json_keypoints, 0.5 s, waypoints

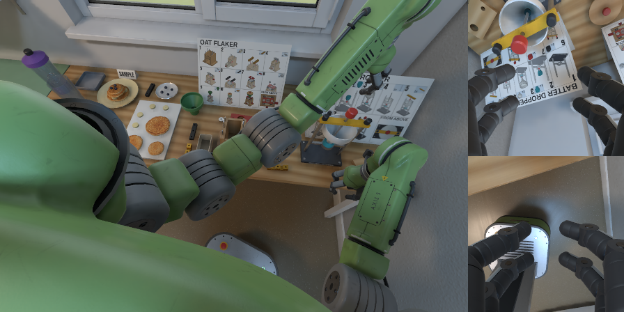R 452 -193 914, 3 3 -100, 10 -99 -3, 27, tips 18 -22 147, 18 21 147, -18 21 146, -18 -21 147. L 633 -56 1175, 38 -7 -92, 17 99 0, 61, tips 18 38 147, 18 -38 147, -18 -38 146, -18 38 146. Base. Head 27 62. Camera 91 28 1566, 42 22 -88, 46 -89 0
{"right": {"points": [447.5, -197.2, 1033.9, 449.4, -170.0, 914.7, 454.0, -216.6, 913.4], "thumb": [18.4, -21.5, 146.9], "index": [18.4, 21.4, 146.7], "middle": [-18.4, 21.2, 146.4], "ring": [-18.4, -21.3, 146.7]}, "left": {"points": [588.2, -48.1, 1285.9, 640.4, -16.7, 1174.9, 626.5, -96.1, 1175.2], "thumb": [18.3, 38.3, 146.7], "index": [18.4, -38.3, 146.7], "middle": [-18.4, -37.7, 146.4], "ring": [-18.4, 38.0, 146.3]}, "base": [0.0, 0.0, 0.000], "head": [0.475, 1.082]}

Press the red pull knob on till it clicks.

{"right": {"points": [447.4, -196.9, 1033.8, 449.3, -169.7, 914.6, 454.0, -216.7, 913.3], "index": [18.4, 21.3, 146.7], "middle": [-18.4, 20.7, 146.3], "ring": [-18.4, -21.6, 146.8]}, "left": {"points": [585.2, -43.3, 1290.4, 636.7, -11.3, 1179.3, 623.0, -91.1, 1179.4], "index": [18.4, -38.5, 146.7], "middle": [-18.4, -38.2, 146.3], "ring": [-18.4, 38.2, 146.1]}}
